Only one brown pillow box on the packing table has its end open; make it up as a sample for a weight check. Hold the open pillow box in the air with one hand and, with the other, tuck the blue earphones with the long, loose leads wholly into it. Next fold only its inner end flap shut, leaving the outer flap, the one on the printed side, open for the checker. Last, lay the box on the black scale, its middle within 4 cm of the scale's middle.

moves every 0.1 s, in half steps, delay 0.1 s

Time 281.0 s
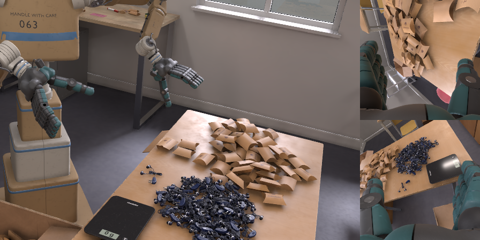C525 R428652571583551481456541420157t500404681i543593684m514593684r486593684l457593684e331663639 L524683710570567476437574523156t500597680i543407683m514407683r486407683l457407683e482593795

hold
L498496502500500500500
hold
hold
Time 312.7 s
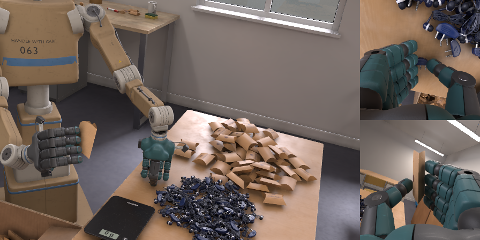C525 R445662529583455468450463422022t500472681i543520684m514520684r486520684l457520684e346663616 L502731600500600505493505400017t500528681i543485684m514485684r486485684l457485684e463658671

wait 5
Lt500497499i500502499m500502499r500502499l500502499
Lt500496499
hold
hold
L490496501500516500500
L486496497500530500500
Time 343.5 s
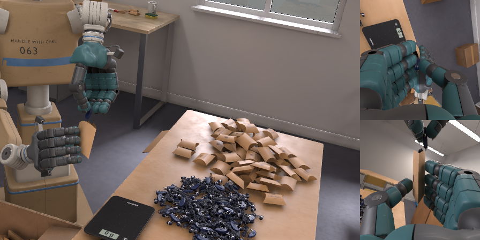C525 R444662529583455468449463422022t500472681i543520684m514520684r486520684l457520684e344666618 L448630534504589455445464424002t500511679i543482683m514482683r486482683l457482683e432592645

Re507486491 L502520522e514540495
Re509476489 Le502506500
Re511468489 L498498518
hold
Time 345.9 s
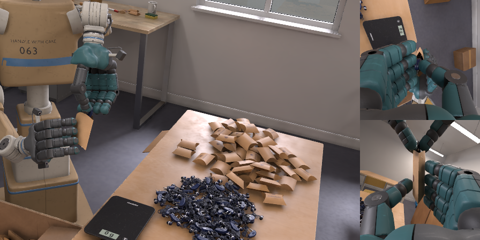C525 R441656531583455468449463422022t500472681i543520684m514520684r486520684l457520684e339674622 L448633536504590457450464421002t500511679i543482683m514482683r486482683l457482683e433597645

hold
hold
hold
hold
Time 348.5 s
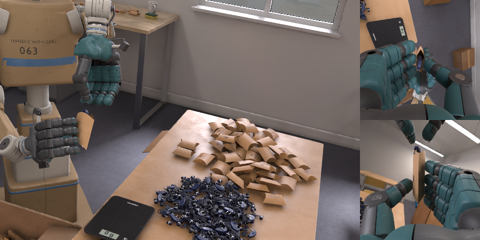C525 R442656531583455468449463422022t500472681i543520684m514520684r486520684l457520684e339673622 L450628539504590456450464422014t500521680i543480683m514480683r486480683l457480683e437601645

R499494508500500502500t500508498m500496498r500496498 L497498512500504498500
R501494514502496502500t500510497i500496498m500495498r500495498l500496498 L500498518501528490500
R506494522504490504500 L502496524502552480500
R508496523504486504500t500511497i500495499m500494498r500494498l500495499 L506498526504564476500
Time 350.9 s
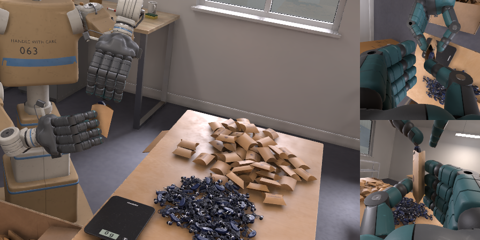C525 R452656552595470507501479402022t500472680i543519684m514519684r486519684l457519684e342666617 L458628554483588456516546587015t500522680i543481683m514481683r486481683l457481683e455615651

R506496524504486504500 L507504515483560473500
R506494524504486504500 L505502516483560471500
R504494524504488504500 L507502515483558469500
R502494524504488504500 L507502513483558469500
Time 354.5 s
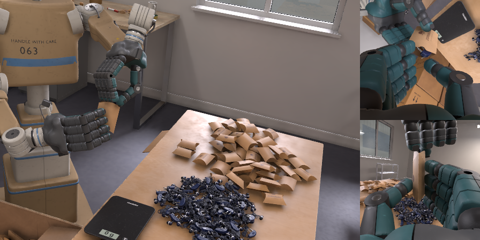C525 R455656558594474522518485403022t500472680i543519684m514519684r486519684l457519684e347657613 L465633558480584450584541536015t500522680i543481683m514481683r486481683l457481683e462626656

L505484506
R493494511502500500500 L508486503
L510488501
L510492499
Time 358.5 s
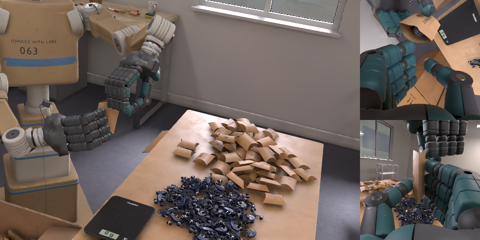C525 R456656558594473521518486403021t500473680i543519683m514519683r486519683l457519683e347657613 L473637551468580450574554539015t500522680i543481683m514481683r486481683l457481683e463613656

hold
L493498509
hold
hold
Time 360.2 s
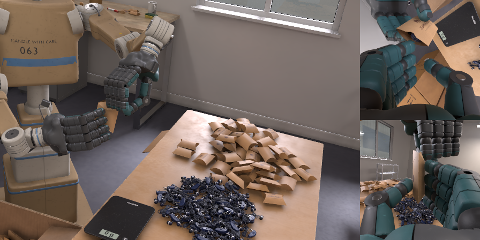C525 R455656558594473521518486403021t500473680i543519683m514519683r486519683l457519683e346658613 L472638553468580449574555539015t500522680i543481683m514481683r486481683l457481683e465620657

L493498511
L493498509500500502500
L493500509
L495500509
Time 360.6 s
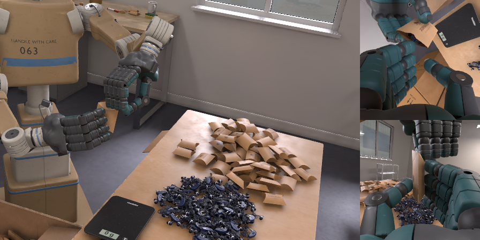C525 R455656559594473522518486403021t500473680i543519683m514519683r486519683l457519683e346658613 L471638554467579449574555539015t500522680i543481683m514481683r486481683l457481683e465621658

L495500509
L495502509
L495502509
L495502509
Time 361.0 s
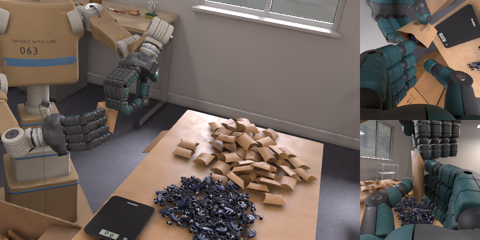C525 R455657559594474522519486403021t500473680i543519683m514519683r486519683l457519683e346658613 L471639555467579449573556539015t500522680i543481683m514481683r486481683l457481683e466623658

R493492509 L494496505
hold
hold
hold
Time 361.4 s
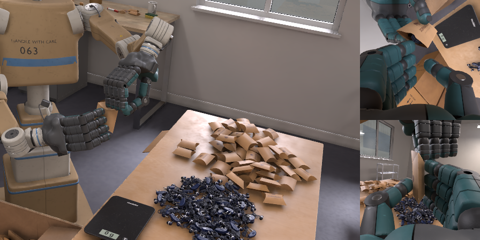C525 R455657559594474522519485403021t500473680i543519683m514519683r486519683l457519683e346659613 L471639555467579449573556539016t500522680i543480683m514480683r486480683l457480683e466623658

hold
hold
L498492500
L497486494500500498500
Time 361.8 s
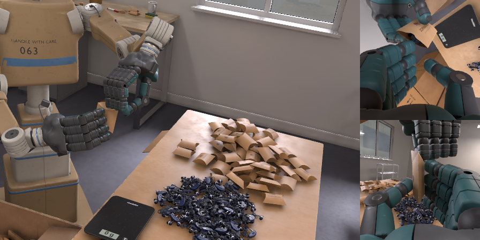C525 R455657559594474522518486403021t500473680i543519683m514519683r486519683l457519683e346659613 L471639555467579449573556539016t500522680i543480683m514480683r486480683l457480683e466623658

R493492509500500500500 L497480494i500501501
L498478500
L499478510i500500501
L500480516i500500501
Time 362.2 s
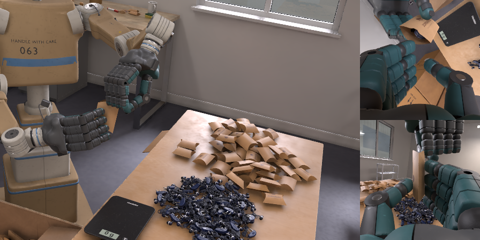C525 R455657559594473522518486403021t500473680i543519683m514519683r486519683l457519683e346659613 L472635553467580449574555539015t500522680i543481684m514481684r486481684l457481684e465617657

L498488522i500499500
L496496524i500500499
L492504523i500500499
L492508519i500500501
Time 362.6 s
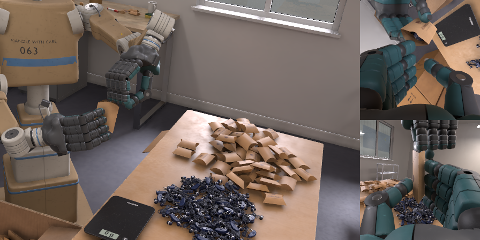C525 R455657559594474522518486403021t500473680i543519683m514519683r486519683l457519683e346659613 L472634557468580449574555539015t500522680i543481683m514481683r486481683l457481683e467620659

L493504513i500500501
Li500500501
Li500500501
R493494509 Li500501500
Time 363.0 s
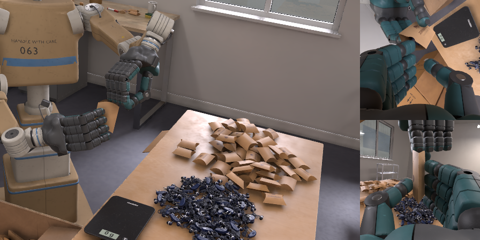C525 R455657559594474522518486403021t500473680i543519683m514519683r486519683l457519683e346658613 L472635559467580449574555539015t500522680i543481684m514481683r486481683l457481683e468624660

Li500501500
Li500501500
Li500501500
L494500503i500501500
L494502501i500501500
L494504501i500501500
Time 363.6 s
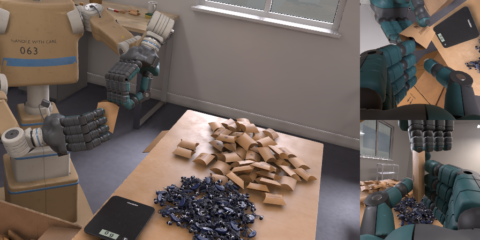C525 R455657559594474522518486403021t500473680i543519683m514519683r486519683l457519683e346658613 L472635558467580449574555539015t500522680i543481684m514481684r486481684l457481684e468624660

L494504501i500501500
L494506501i500501500
L494506501i500501500
L496504500i500501500
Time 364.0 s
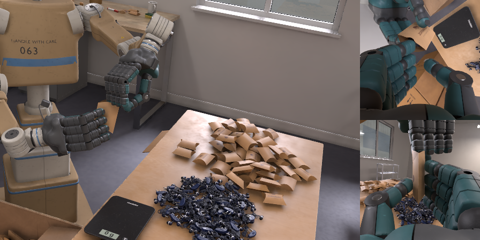C525 R455657559594474522518486403021t500473680i543519683m514519683r486519683l457519683e346658613 L471637558467580449574555539015t500522680i543481684m514481684r486481684l457481684e467625660

L496504502i500501500
L494504503i500501500
L494502503i500501500
L496500502i500501500
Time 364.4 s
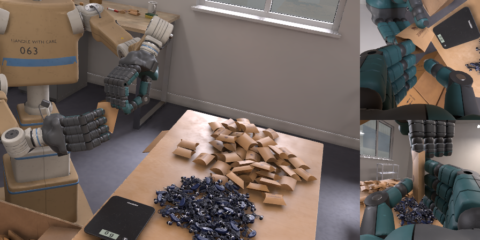C525 R455657559594474522518486403021t500473680i543519683m514519683r486519683l457519683e346658613 L471639557467580449574555539015t500522680i543481683m514481683r486481683l457481683e467626660

L496500502i500501500
L494502503i500501500
L494502503i500501500
L496502502i500501500
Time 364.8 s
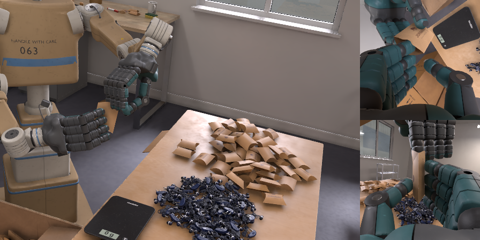C525 R455657559594474522518486403021t500473680i543519683m514519683r486519683l457519683e346658613 L471640557467580449574555539015t500522680i543481683m514481683r486481683l457481683e467627660

L496502502500502500500i500501500
L494502503i500501500
L494500503i500501500
Li500501500
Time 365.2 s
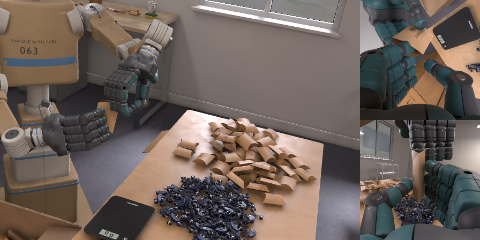C525 R455657559594474522518486403021t500473680i543519683m514519683r486519683l457519683e346658613 L471641557467580450574555538015t500522680i543481683m514481683r486481683l457481683e467627660

Li500501500
Li500501500
Li500501500
L496498502i500501500
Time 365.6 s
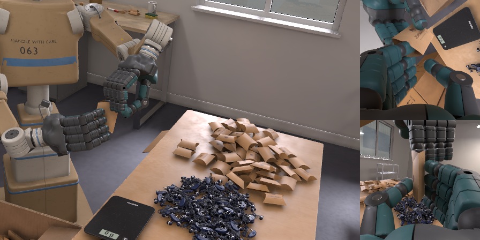C525 R455657559594474522518486403021t500473680i543519683m514519683r486519683l457519683e346658613 L471641557467580450574555538015t500522680i543481683m514481683r486481683l457481683e467627660

L496500502i500501500
L496500502i500501500
L496502502i500501500
L494502503498498500500i500501500
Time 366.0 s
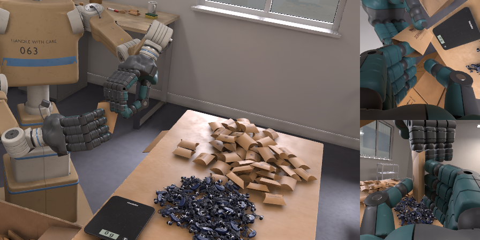C525 R455657559594474522518486403021t500473680i543519683m514519683r486519683l457519683e346658613 L471642557467580450574555538015t500522680i543481683m514481683r486481683l457481683e467627660

L494502503i500501500
L496502502i500501500
L496502502i500501500
R493492509 L496496504i500500501
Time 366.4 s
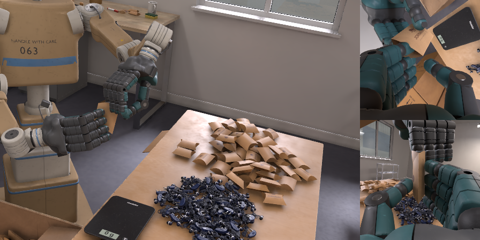C525 R455657559594474522518486403021t500473680i543519683m514519683r486519683l457519683e346658613 L471643556467579449573556539015t500522680i543481683m514481683r486481683l457481683e467628660

Li500500501
Li500500501
Li500501500
Li500501500
hold
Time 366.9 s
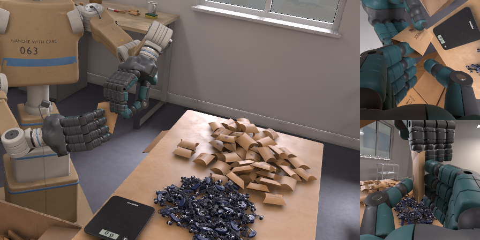C525 R455657558594474522519486403021t500473680i543519683m514519683r486519683l457519683e346658613 L471642557467579449573556539015t500522680i543481684m514481684r486481684l457481684e467628660

hold
L496490504500500498500
L499478506
L499470508
L499466508
L499466506i500501500
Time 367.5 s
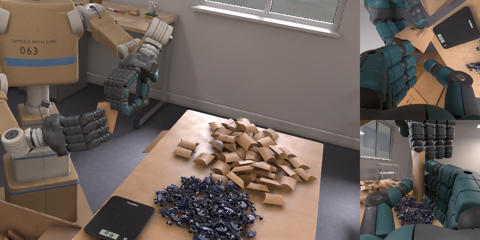C525 R455657558594474522519486403021t500473680i543519683m514519683r486519683l457519683e346658613 L471639557467580449574555539015t500522680i543481684m514481684r486481684l457481684e467626660

L498468502i500501500
L497478492i500501500
L496484480i500501500
L496492474i500501500
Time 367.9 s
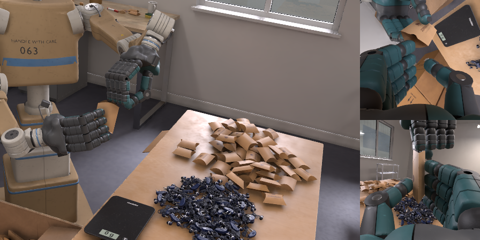C525 R455657558594474522518486403021t500473680i543519683m514519683r486519683l457519683e346658613 L472634557467580449574555539015t500522680i543481684m514481684r486481684l457481684e467621659

L496498474i500501500
L495500486i500501500
Li500501500
L497496506i500501500
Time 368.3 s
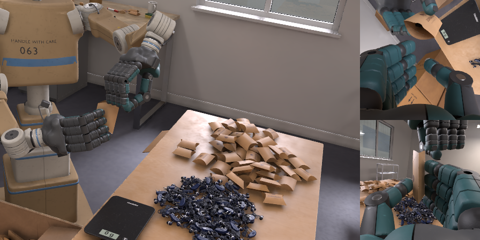C525 R455657558594473522518486403021t500473680i543519683m514519683r486519683l457519683e346658613 L472634550467580449574555539015t500522680i543481684m514481684r486481684l457481684e463612656

Li500501500
R493494511 Li500501500
L493498507500500500500i500501500
L493506507i500501500
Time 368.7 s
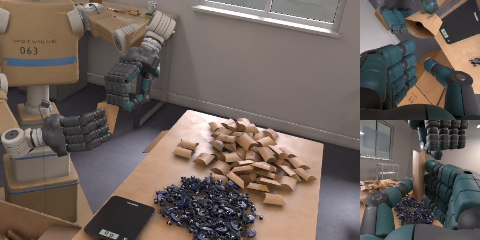C525 R455657558594474522518486403021t500473680i543519683m514519683r486519683l457519683e346658613 L472633550467580449574555539015t500522680i543481684m514481684r486481684l457481684e463612656

L491516507i500501500
L491520511i500501500
L491514515i500501500
L492508519i500501500
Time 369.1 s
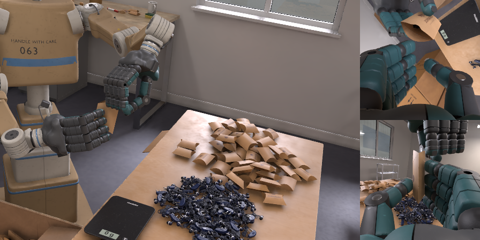C525 R455657558594474522518486403021t500473680i543519683m514519683r486519683l457519683e346658613 L472637551467580449574555539015t500522680i543481684m514481684r486481684l457481684e464617656

L490504521i500501500
L492504521i500501500
L492504519i500501500
L492502517i500501500
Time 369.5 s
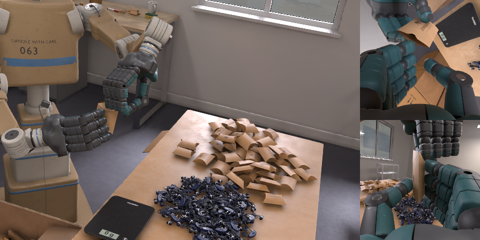C525 R455657559594474522519486403021t500473680i543519683m514519683r486519683l457519683e346658613 L471639554468580449574555539015t500522680i543481684m514481684r486481684l457481684e466624658

L493504515i500501500
Li500501500
Li500501500
L494496505i500501500
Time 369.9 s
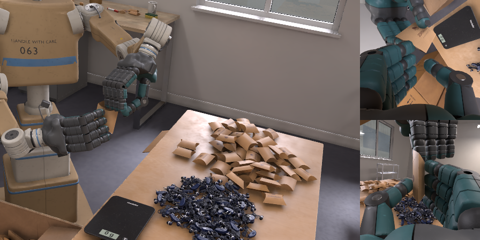C525 R455657558594474522519486403021t500473680i543519683m514519683r486519683l457519683e346658613 L470640556467580449574555539015t500522680i543481684m514481684r486481684l457481684e466626659

L494496505i500501500
Li500501500
Rt500511497i500495499m500494498r500494498l500495499 L506478503500498500500i500501500
Rt500509497i500496499m500495498r500495498l500496499 L518458504500494502500i500501500
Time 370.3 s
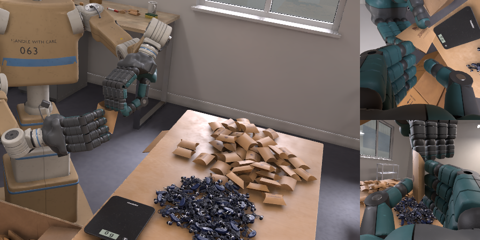C525 R455657558594474522518486403021t500473680i543519683m514519684r486519684l457519683e346658613 L470640556467580449574555539015t500522680i543481684m514481684r486481684l457481684e466625659

L536460515502482504500i500501500
R493492511498500502500t500508498 L551482525507470505500i500501500
R493494509494502505500m500496498l500497499 L565498532509460507500i500501500
R494494505490502505500t500507498i500497499r500496498 L572504537509454509500i500501500
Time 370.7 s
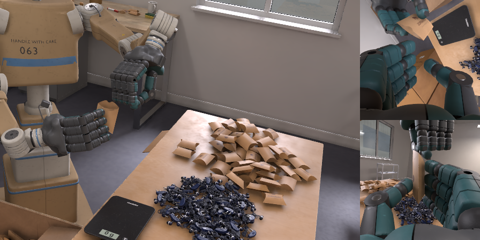C525 R455657559594474522519485403022t500472680i543519684m514519684r486519684l457519684e346658613 L478634558472580447567556549015t500522680i543481684m514481684r486481684l457481684e469622661

R496498498483502508500 L572508539509452511500i500501500
R497498494473502513500 L574512541509450511500i500501500
R497502490464502520500 L576512541509450509500i500501500
R497502488458504522500 L576512541511450509500i500501500
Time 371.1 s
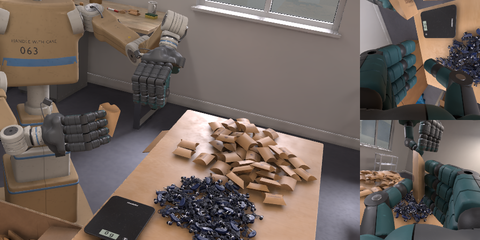C525 R456659556596483523518474405022t500472681i543520683m514520683r486520683l457520683e346654611 L496637566485582445540556573015t500522680i543481684m514481684r486481684l457481684e476625667

R497502486454506524500 L574510539511450511500i500501500
R499506486454506524500 L572510539511452509500i500501500
R501504486454504524500 L547506528507468505500i500501500
R503506486452504525500 L515500513502486502500i500501500
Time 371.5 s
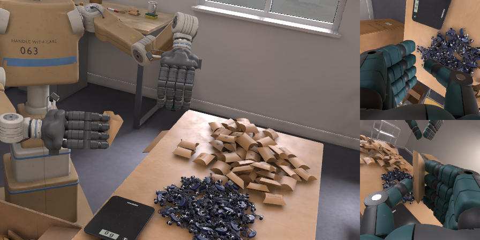C525 R457662551597511521523444420022t500472681i543520683m514520683r486520683l457520683e347647607 L515640575499586450502550586015t500522680i543481684m514481684r486481684l457481684e481625672

R501506486452506525500 Li500501500
R501508486452506525500 Li500501500
R503508486452506525500 Li500501500
R505508485452504525500 Li500501500
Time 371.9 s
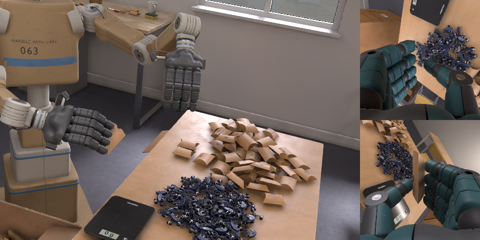C525 R459665545594534509533424444022t500472681i543520683m514520683r486520683l457520683e348648608 L516641575500587450499550587015t500522680i543481684m514481684r486481684l457481684e481625672

R505510485454504524500 Li500501500
R504510484454506524500 Li500501500
R504510484452506523500 Li500501500
R504510484454504522500 Li500501500
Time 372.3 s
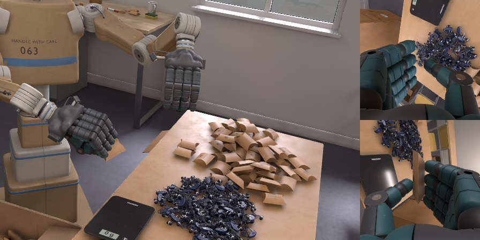C525 R460668541587549493545417468022t500472681i543520683m514520683r486520683l457520683e350649610 L516641575500587450499550587015t500522680i543481684m514481684r486481684l457481684e481625672

R501506490469504515500 Li500501500
Li500501500
R494498505498500502500 Li500501500
R496496504500500500500 Li500501500
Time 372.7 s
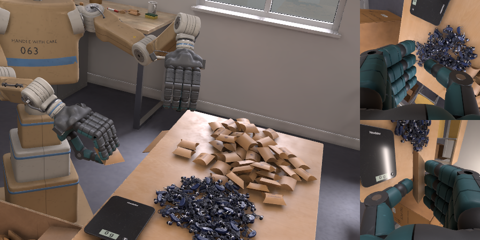C525 R461670538581555479553417486022t500472681i543520683m514520683r486520683l457520683e353651613 L516641575500587450499550587015t500522680i543481684m514481684r486481684l457481684e481625672

R496496504 Li500501500
R496502504 L496502504i500501500
R496512504e507498493 L496514504i500501500e495506490
R494526505e507516493 L496528502i500501500e495522488
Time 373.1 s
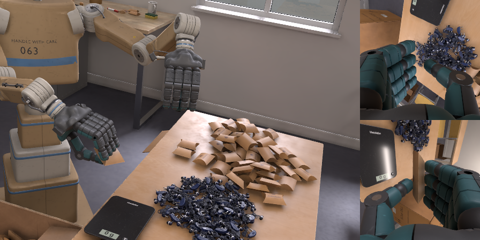C525 R462670537580555478554417486022t500472681i543520683m514520683r486520683l457520683e353651613 L516641575500587450499550587015t500522680i543481684m514481684r486481684l457481684e481625672

R494540505e507528493 L496540500i500501500e495532488
R496546502e507528493 L496546500i500501500e497538490
R496544504e507528493 L496542504i500501500e497538490
R496536504e507528493 L496536504i500501500e497534490
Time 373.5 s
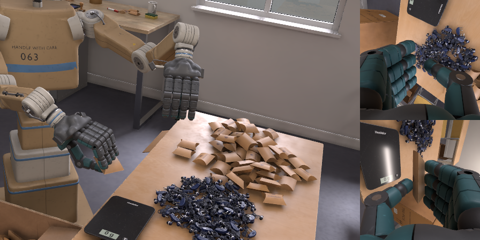C525 R462679537580555479554417486022t500472681i543520683m514520683r486520683l457520683e353660613 L516650575500587450499550587015t500522680i543481684m514481684r486481684l457481684e481634672

R496532504e507526491 L496534504i500501500e497532488
R494536505e507528491 L494536503i500501500e497532488
R496534504e507526491 L496534502i500501500e497530488
R496530504e507524491 L496532502i500501500e497528488
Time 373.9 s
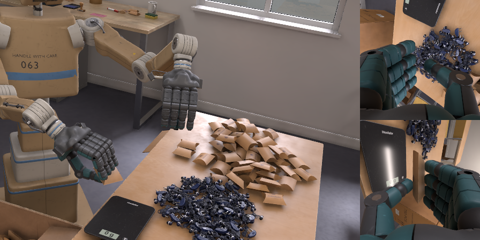C525 R462689537580555479554417486022t500472681i543520683m514520683r486520683l457520683e353670613 L516659575500587450499550587015t500522680i543481684m514481684r486481684l457481684e482644672

R496528504e507524491 L496530504i500501500e497528488
R496532504e507526491 L496530504i500501500e497530488
R496534502e507528491 L496532502i500501500e499532488
R496534502e507530491 L496534502i500501500e499532488
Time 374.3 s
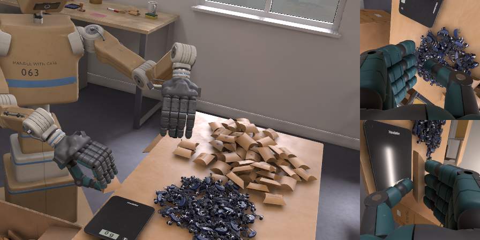C525 R462697538580555479554417486022t500472681i543520683m514520683r486520683l457520683e353679613 L516667575500587450499550587015t500522680i543481684m514481684r486481684l457481684e483653672

R496530502500500500500e507528491 L496532502i500501500e499532488
R496530504e507530491 L496530502i500501500e499532488
R496526504e507530489 L496528502i500501500e499532488
R496520504e507528489 L496520502i500501500e499526486
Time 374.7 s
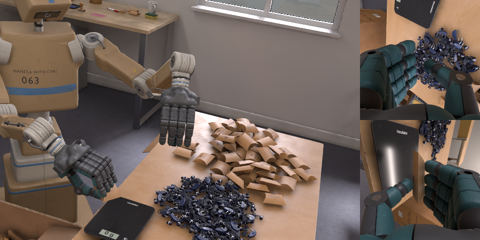C525 R462705537580555478554417486022t500472681i543520683m514520683r486520683l457520683e353689612 L516675575500587450499550587015t500522680i543481684m514481684r486481684l457481684e484662671

Re507512489 L494504503i500501500e497510486
Li500501500
L496492504i500501500
R496496504 Li500501500
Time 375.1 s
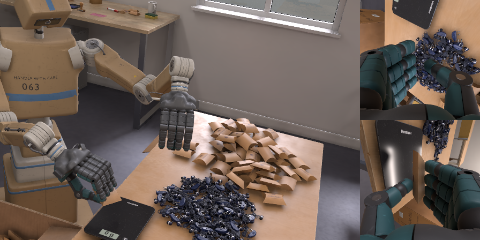C525 R461707537580555478554417486022t500472681i543520683m514520683r486520683l457520683e354695611 L516678575500587450499550587015t500522680i543481684m514481684r486481684l457481684e485667671

Li500501500
R498500502 Li500501500
R506512499 Li500501500
R520528496500498500500 Li500501500
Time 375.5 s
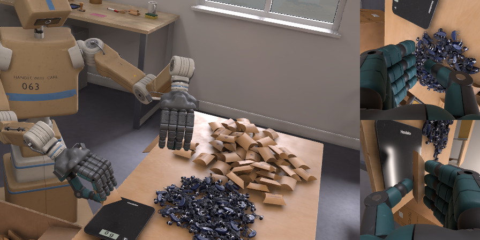C525 R462708537580555478554417486022t500472681i543520683m514520683r486520683l457520683e354694611 L516678575500587450499550587015t500522680i543481684m514481684r486481684l457481684e485666671

R528534495 Li500501500
R526526496 Li500501500
R522520498 Li500501500
R520516498 Li500501500
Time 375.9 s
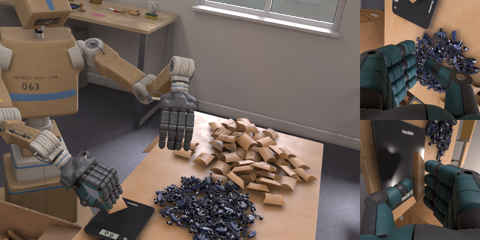C525 R468714536581556480554417486022t500472681i543520683m514520683r486520683l457520683e358690611 L516678575500587450499550587015t500522680i543481684m514481684r486481684l457481684e485667671

R512510501 Li500501500
Li500501500
R495496507 Li500501500
Li500501500
